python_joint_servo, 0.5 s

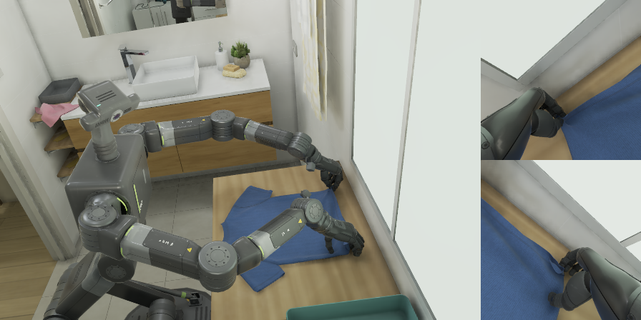R joints 82 23 -80 64 52 -59 43, 696 -136 16, 1 0 -100, 100 6 1, 51, tips 16 14 125, 21 79 125, 4 82 125, -13 79 122, -28 81 109. L joints 90 19 -92 52 63 -54 43, 725 151 26, 0 0 -100, -100 -1 0, 0, tips 9 -49 121, 18 -55 126, 2 -57 127, -12 -47 122, -28 -50 109. Torso joints 221. Base. Camera 483 -994 961, -5 83 -55, 99 -3 -14
right.servo_j([1.437, 0.408, -1.390, 1.112, 0.900, -1.025, 0.759])
right.gripper.move(0.051)
right.move_thumb(0.016, 0.014, 0.125)
right.move_index(0.021, 0.079, 0.125)
right.move_middle(0.004, 0.082, 0.125)
right.move_ring(-0.013, 0.079, 0.122)
right.move_little(-0.028, 0.081, 0.109)
left.servo_j([1.568, 0.334, -1.597, 0.905, 1.098, -0.939, 0.752])
left.gripper.move(0.000)
left.move_thumb(0.009, -0.049, 0.121)
left.move_index(0.018, -0.055, 0.126)
left.move_middle(0.002, -0.057, 0.127)
left.move_ring(-0.012, -0.047, 0.122)
left.move_little(-0.028, -0.050, 0.109)
torso.move(0.221)
base.move(0.000, 0.000, 0.000)

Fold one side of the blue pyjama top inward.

right.servo_j([1.434, 0.409, -1.392, 1.113, 0.892, -1.018, 0.761])
right.gripper.move(0.044)
right.move_thumb(0.015, 0.017, 0.124)
right.move_index(0.021, 0.075, 0.125)
right.move_middle(0.004, 0.076, 0.125)
right.move_ring(-0.013, 0.071, 0.122)
right.move_little(-0.028, 0.073, 0.109)
left.servo_j([1.568, 0.332, -1.597, 0.903, 1.099, -0.939, 0.750])
left.move_thumb(0.019, -0.070, 0.109)
left.move_index(0.020, -0.035, 0.117)
left.move_middle(0.005, -0.045, 0.121)
